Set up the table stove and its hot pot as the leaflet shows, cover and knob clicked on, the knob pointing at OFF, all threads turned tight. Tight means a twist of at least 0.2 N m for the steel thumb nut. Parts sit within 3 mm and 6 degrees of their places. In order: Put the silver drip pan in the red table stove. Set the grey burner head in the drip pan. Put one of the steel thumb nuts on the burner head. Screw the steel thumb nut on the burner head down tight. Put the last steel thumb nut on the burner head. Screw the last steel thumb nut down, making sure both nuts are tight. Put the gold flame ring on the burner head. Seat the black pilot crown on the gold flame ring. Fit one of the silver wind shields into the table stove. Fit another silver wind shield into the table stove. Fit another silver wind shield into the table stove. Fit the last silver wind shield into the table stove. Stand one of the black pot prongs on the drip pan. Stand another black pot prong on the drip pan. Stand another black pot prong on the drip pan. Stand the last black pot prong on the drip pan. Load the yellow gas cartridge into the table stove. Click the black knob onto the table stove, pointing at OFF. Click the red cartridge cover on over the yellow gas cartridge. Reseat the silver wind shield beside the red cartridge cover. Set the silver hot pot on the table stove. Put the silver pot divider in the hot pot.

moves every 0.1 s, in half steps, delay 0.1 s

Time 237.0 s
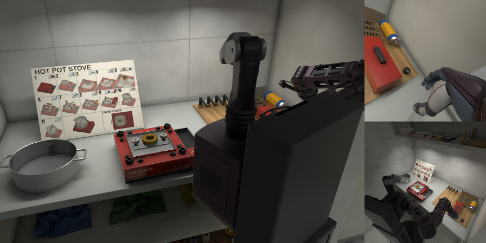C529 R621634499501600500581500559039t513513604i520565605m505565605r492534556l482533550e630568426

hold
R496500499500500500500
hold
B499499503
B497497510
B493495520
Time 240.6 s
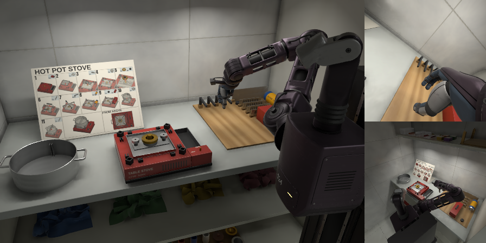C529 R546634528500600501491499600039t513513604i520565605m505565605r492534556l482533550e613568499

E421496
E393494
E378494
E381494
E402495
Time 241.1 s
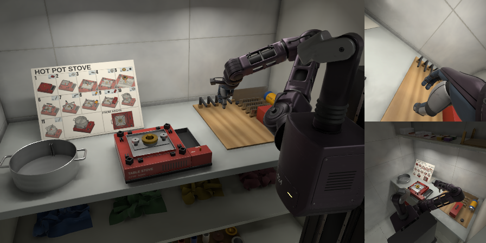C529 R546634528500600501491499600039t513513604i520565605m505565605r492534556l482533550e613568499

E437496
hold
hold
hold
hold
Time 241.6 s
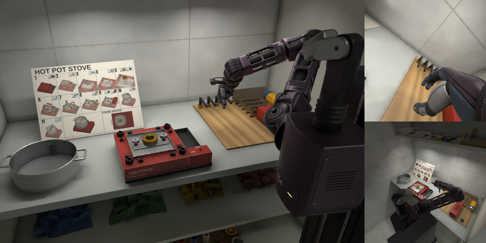C529 R546634528500600501491499600039t513513604i520565605m505565605r492534556l482533550e613568499

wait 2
R504502511500506500500
R510504525500512500500
R523508550500524500500
R533510575500534500500
R543514597500544500500
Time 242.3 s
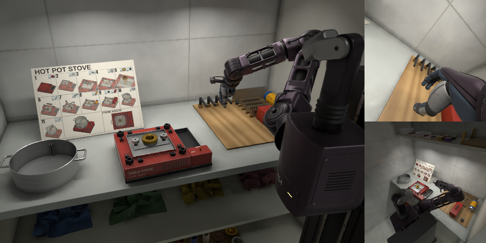C529 R549635536500600500503500600039t513513604i520565605m505565605r492534556l482533550e612569500

R548516611501552498500e463496518
R550518616501554498500e451498524
R550516619503554499500
R551516617502554501500e444524535
R551516612503554499500e434530537
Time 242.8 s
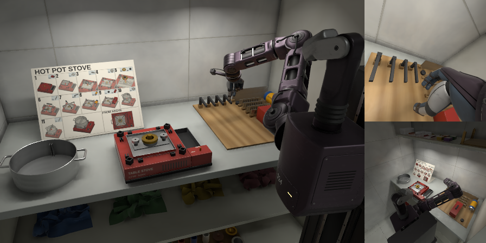C529 R562639565500600499547501588039t513513604i520565605m505565605r492534556l482533550e601571507

R547514603503550499500e429538539
R540514594503544499500e429550539
R533510575503534499500e437554535
R526508558503526499500e445554527
R517504539503518499500e455546521
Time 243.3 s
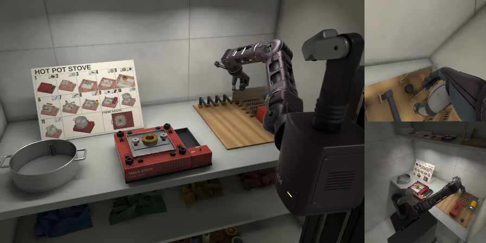C529 R573643590500600499577501564039t513513604i520565605m505565605r492534556l482533550e585583516

R509502524503512499500e466536515
R504500511e478520510
Re489508504
hold
R499498497500502500500
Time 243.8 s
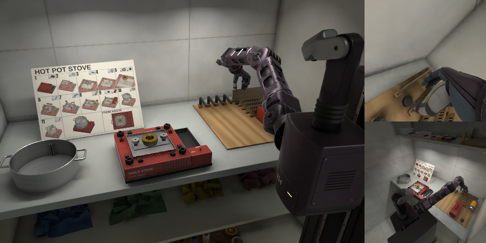C529 R575644595500600500581500558039t513513604i520565605m505565605r492534556l482533550e581587517

R499500497
hold
hold
hold
R497496496
R495496496
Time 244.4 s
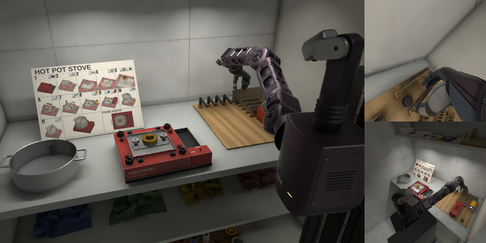C529 R575644595500600499582500558039t513513604i520565605m505565605r492534556l482533550e580587517

hold
hold
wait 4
R501512498
R501526498503498499500
R501538498
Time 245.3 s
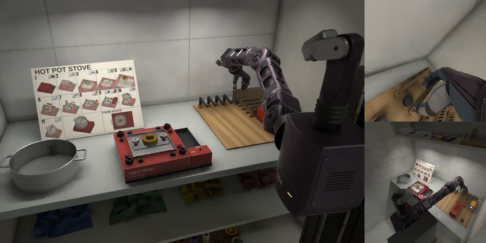C529 R575646595500600500582500558039t513513604i520565605m505565605r492534556l482533550e581588518

R501542498
R501546498
R499546497
R499538497
R499530497
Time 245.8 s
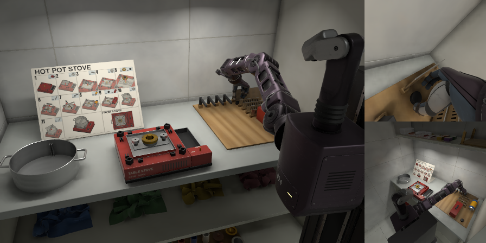C529 R575658595500600500581500558039t513513604i520565605m505565605r492534556l482533550e580593519

R499522497
R498518495
R500508496500500500500
hold
R499498497
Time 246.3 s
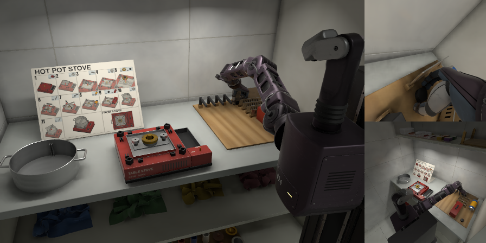C529 R575662595500600500581500558039t513513604i520565605m505565605r492534556l482533550e579595519

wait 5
Rt500505500i500495500m500495500
hold
Rt500505500i500495500m500495500
Rt500504500i500495500m500495500
Rt500504500i500496500
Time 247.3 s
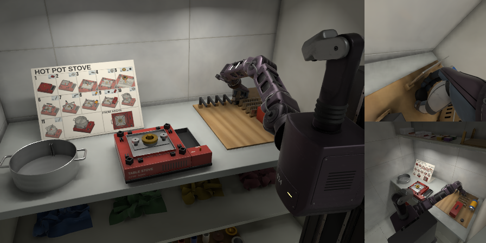C529 R575662595500600500581500558028t513519605i520559605m505559605r492534556l482533550e579595519

Rt500504499m500498499r500500499l500500499
Rt501518495i499491498m500492497r500500498l500500498
Rt503530488i498485495m499486494r500500497l501500498
Rt503530487i498484494m499485494l501500498
Rt503527490i498485495r500500498l501501498
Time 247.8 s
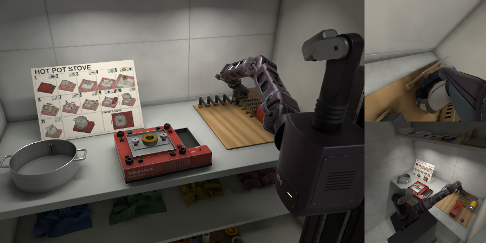C529 R575662595500600500581500558020t513524604i520556605m505556604r492534553l482533548e579595519

Rt502523492i498487496m500487496r500500498
Rt501518494i499490497m500490497r500500498l500500498
Rt501513496i499493498m501493498r500500498l500500498
Rt500509498i499495499m501495499r500500498
Rt500507499i499497500m500497499r500500498l500500498
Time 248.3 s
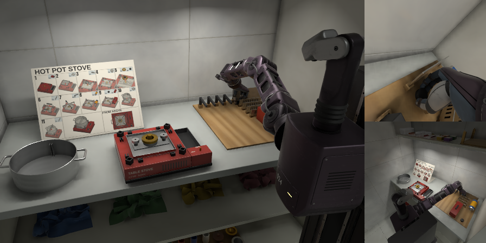C529 R575662595500600500581500558021t513522604i520556605m505556605r492534551l482533546e579595519

Rt500505499i500498499r500501498l500501498
R499492497t500504499i500498499m500498499l500501499
R499480497t500503499r500501500l500500501
R499464497i499499500m500499500r500500502
R500456496t500507499i499497500m500497499
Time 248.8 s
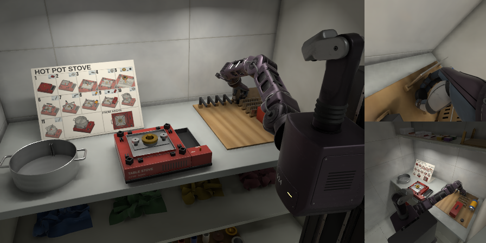C529 R575659595500600500581500558023t513521604i520556605m505556605r492535549l482534545e579594519

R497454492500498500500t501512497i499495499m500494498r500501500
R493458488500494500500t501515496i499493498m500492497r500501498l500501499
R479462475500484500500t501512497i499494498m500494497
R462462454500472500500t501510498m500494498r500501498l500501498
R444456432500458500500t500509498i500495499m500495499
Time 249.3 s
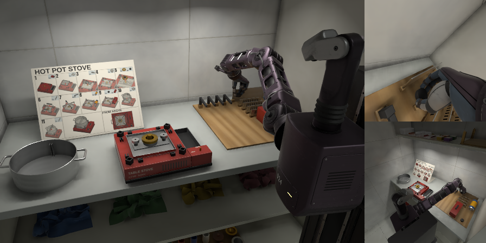C529 R571648590500600501574499567021t513522604i520556605m505556605r492536548l482535544e584582516

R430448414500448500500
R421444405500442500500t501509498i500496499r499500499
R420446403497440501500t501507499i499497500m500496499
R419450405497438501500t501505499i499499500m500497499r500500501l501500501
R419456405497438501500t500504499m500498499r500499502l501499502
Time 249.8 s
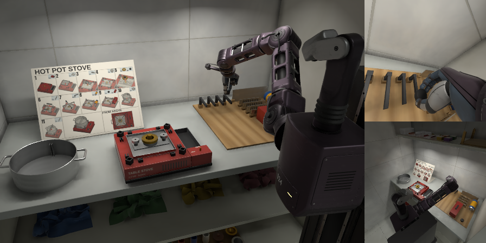C529 R552635567501600501532499595022t513522604i520555605m505556606r491536547l482535543e593564504

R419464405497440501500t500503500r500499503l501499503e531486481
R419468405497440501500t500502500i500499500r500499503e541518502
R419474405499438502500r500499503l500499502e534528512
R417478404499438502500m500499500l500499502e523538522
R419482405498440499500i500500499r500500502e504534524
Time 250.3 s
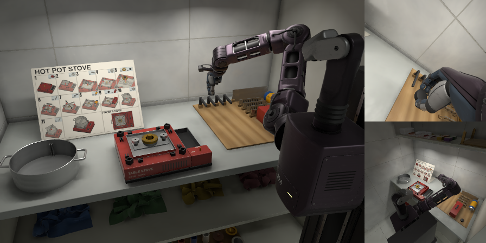C529 R531627543500600501479499598023t513521605i520556606m505556605r492534552l482533547e601566503

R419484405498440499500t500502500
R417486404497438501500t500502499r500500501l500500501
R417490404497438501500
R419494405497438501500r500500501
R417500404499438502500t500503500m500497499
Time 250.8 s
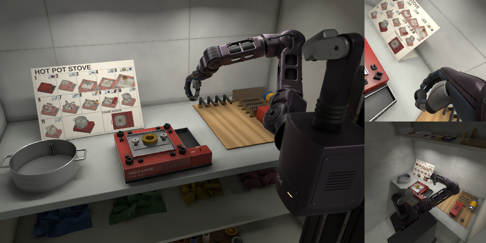C529 R511624519500600501431500573023t513521604i520556605m505557606r492534553l482533548e594571509

R417506404499438502500t500508499i499497500m500495498r500500499
R415510403498438499500t501513497i499494499m500493497r500500498l501501498
R417516404498440499500
R419522405497440501500t500509497i500496499m500495498r500500498
R422524408497440501500t500506499i500498500m500497499r500500498l500500498e411558516
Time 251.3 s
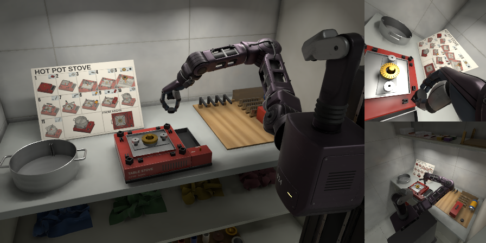C529 R492626497501600501405500532021t513522604i520555605m506556605r492534552l482534547e580578514

R427522415497446501500t500504499r500500498e418534501
R440524430497456501500t500503499i500499500m500498499r500501499
R456532448498468504500l500500501
R473536468498480504500t500503500r500500501
R487534485t500502500i499500500m500498500r500499502l500500502
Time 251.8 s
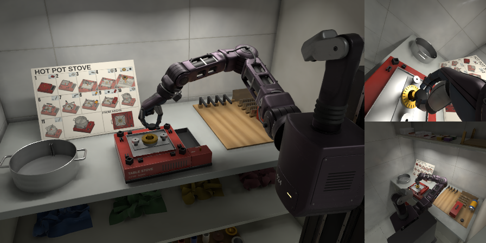C529 R477634479500600501400500492022t513521604i520555605m506556605r492535550l482534546e559584513

R497522496497498501500t500505499i499499499m500497499
R500510500t500505499
Rt500503499i500499500m500498499
Rt500504499
Rt500507499i500497500m500496499r500501499l501500499
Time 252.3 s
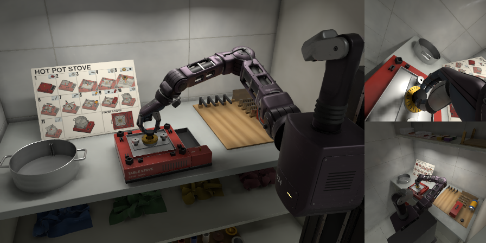C529 R476637479500600500400500491022t513521604i520556605m506556605r492534552l482534547e558585514

Rr500501498l500500498
hold
R501500498t500505499i500498499m499497499
Rt500504499i500499499
Rt500503499m500498499r500500501l501500501
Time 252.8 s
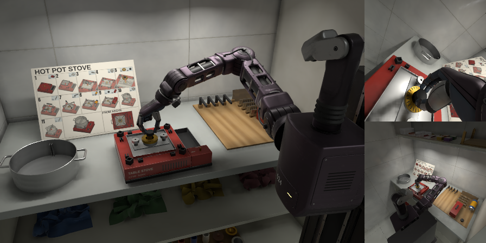C529 R476637479500600500400500491022t513522605i520555605m505556605r492535550l482534545e558585514

Rt500502499i499500500
Rr500499502l501500502
Rt500506499i499498500m500497499
Rt501510498i500495499m500495498r500500499l500500499
Rt501513497i500494499m499493498r500500498
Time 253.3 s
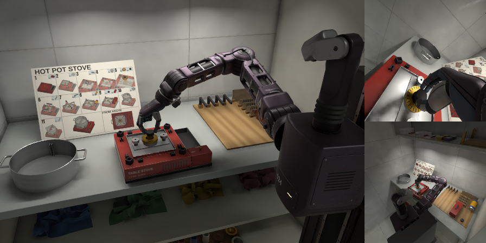C529 R476637479500600500400500491021t513522604i520555605m505556605r492534552l482534547e558585514

Rt501511498i500495499
Rt501508498i499497499m500495498r500500498l500500498
Rt499494501i500504500m501504501r500500502l500500502
Ri500505501
Rt499488502i501509501m500510502
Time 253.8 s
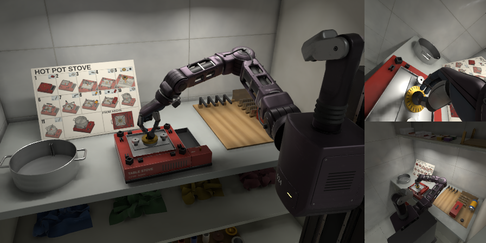C529 R476637479500600500400500491014t513527603i520554604m505553604r492534551l482533546e558585514

Rt500486501i500512501m500513501r500500502
Rl500500501
Rt500493500r500500502l500500501
Rl500500501
Rr500500502l500500501
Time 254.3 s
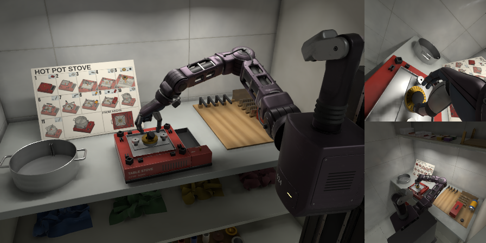C529 R476637479500600500400500491043t513512605i520566606m506567606r492534554l482534548e558585514

Rl500500501
Rl500499501
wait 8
R500500500
R500508500
R500514500
R500516500
R499514502
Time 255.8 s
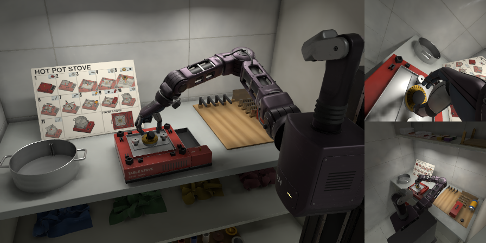C529 R476639479500600500400500491043t513511605i520566606m506567606r492534555l482533550e558586514

R500510500
hold
hold
hold
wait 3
R501498498500492500500
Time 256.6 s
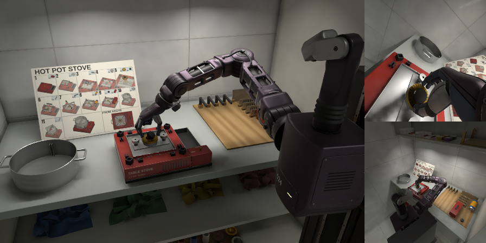C529 R476641480500600500400500491043t513511605i520566606m506567606r492534555l482533550e558587514

R502498496500482500500
R504496495500472500500
R505496494502468501500
R505496494502466501500
R504496495504466500500
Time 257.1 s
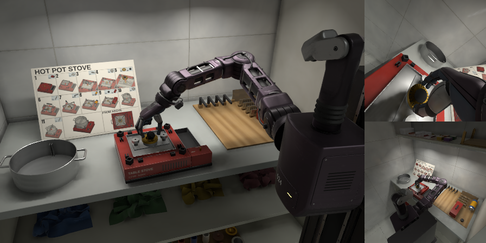C529 R477641479500600500404500471043t513511605i520567606m506567606r492534555l482533550e559591516

R504498497510468502500
R503500495514470507500
R503500495515470509500
R503498495517470510500
R504498497516472512500
